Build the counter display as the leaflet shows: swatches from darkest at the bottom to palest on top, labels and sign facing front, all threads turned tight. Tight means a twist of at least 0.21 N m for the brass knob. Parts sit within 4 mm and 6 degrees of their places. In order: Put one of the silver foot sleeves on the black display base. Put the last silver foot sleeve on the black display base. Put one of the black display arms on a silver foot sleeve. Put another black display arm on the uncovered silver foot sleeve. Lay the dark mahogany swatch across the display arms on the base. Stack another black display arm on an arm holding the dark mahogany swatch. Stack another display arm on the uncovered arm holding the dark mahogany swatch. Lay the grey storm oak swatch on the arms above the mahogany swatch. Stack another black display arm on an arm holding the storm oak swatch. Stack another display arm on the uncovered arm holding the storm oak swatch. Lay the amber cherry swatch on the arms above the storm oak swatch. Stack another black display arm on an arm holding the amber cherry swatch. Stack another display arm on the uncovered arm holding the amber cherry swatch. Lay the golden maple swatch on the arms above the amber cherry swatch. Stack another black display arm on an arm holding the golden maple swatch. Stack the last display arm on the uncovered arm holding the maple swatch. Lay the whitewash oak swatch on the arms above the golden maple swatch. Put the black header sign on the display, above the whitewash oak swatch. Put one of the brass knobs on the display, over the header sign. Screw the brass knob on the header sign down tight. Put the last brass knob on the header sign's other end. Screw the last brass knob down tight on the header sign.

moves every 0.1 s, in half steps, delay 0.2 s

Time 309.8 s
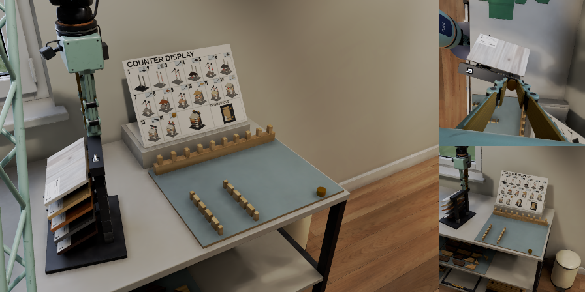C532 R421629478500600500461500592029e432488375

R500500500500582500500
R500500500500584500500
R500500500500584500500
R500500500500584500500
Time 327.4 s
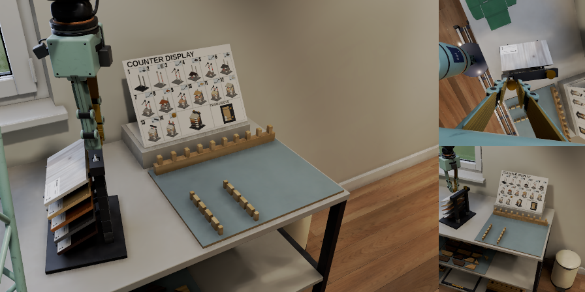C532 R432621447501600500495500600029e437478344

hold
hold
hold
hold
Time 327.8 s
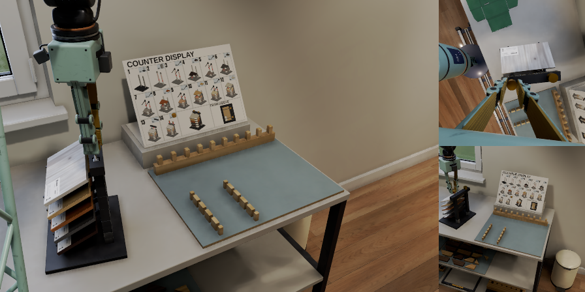C532 R431623447499600499495501600029e437479346

hold
R501504498
R501508498
R501512498
R500512500
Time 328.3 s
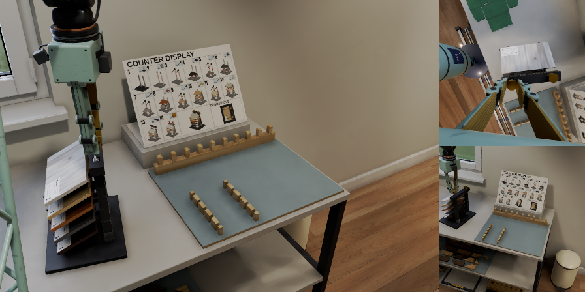C532 R431624447500600499495501600029e437479346

R500510500
R500510500
R500510500
R500512500
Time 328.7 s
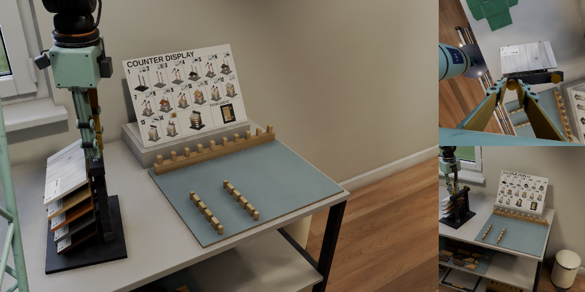C532 R431626447500600499495501600029e437479347

R500512500
R500512500
R500500500
hold
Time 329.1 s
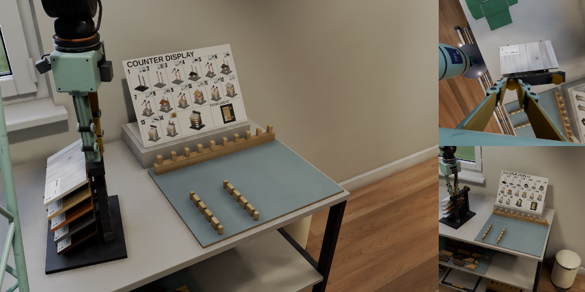C532 R431628447500600499495501600029e437479349

hold
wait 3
R500500500500522500500
R500500500500546500500
R500500500500568500500
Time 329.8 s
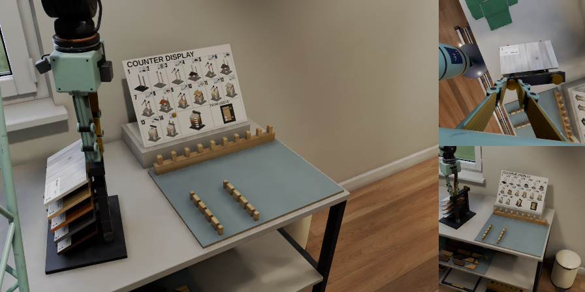C532 R431628447500600499495501600029e437479349

R500500500500578500500
R500500500500582500500
R500500500500582500500
R500500500500582500500
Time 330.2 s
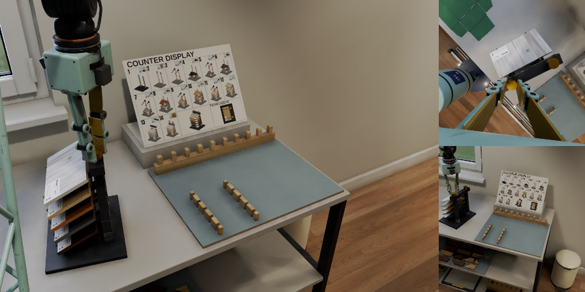C532 R431628447499600500538500593029e437479348

R500500500498582499500
R500500500498584499500
R500500500500584500500
R501500498500584500500
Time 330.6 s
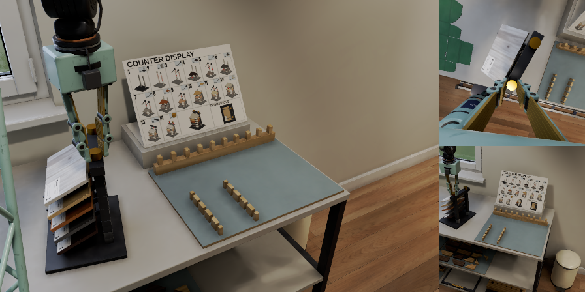C532 R431628447500600500583500555029e437479348

R501500498500582500500
R500500500500582500500
R500500500500582500500
R500500500500582500500
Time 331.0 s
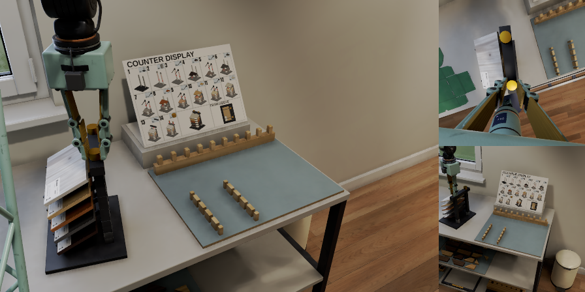C532 R431628447500600500600500497029e437479348

R500500500499584502500
R500500500500584500500
R500500500500582500500
R498500499500582500500
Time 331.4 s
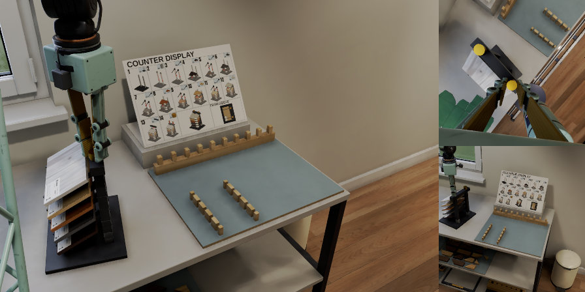C532 R431628447500600500581500441029e437479348

R500500500499582502500
R500500500499582502500
R500500500499584502500
R498500499498584499500
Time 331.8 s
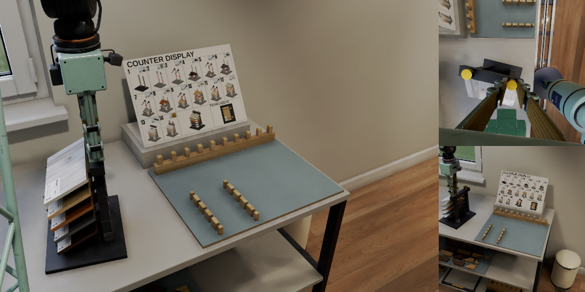C532 R431628447500600500533500406029e437479348

R500500500498584499500
R500500500498582499500
R500500500499582502500
R500500500499584502500
